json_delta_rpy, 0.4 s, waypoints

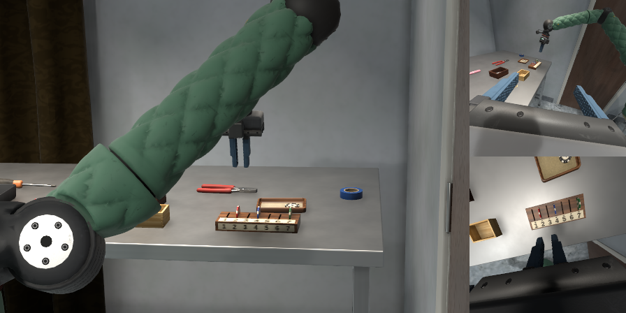R 774 -545 177, 17 -3 -98, -22 -98 -1, 16. L 717 110 241, -1 -100 -7, -100 1 -4, 110. Camera -1019 -479 619, 97 -3 -23, -4 -100 -3

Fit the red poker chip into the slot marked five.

{"right": {"position": {"x": 60.1, "y": 8.8, "z": -66.5}, "rotation": {"roll": 1.2, "pitch": 7.5, "yaw": 0.5}}, "left": {"position": {"x": -0.3, "y": 0.1, "z": 0.0}, "rotation": {"roll": 0.0, "pitch": -0.1, "yaw": 0.0}}}
